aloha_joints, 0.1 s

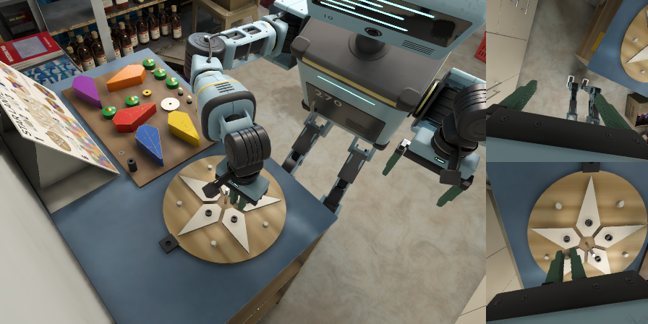R joints 131 14 -91 75 -82 94 -118, 577 -49 100, -1 -1 -100, -1 -100 1, 14. L joints 157 57 -90 122 -58 104 -111, 377 252 238, 0 0 -100, 0 -100 0, 110. Torso joints 325. Base. Camera 934 151 784, -53 -30 -79, -59 80 9
[2.746, 1.000, -1.568, 2.126, -1.009, 1.821, -1.942, 1.00, 2.292, 0.240, -1.592, 1.305, -1.428, 1.632, -2.066, 0.12, 0.325, 0.000, 0.000, 0.000]

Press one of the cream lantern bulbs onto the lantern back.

[2.746, 1.001, -1.568, 2.126, -1.009, 1.821, -1.943, 1.00, 2.246, 0.243, -1.612, 1.317, -1.467, 1.586, -2.061, 0.00, 0.325, 0.000, 0.000, 0.000]
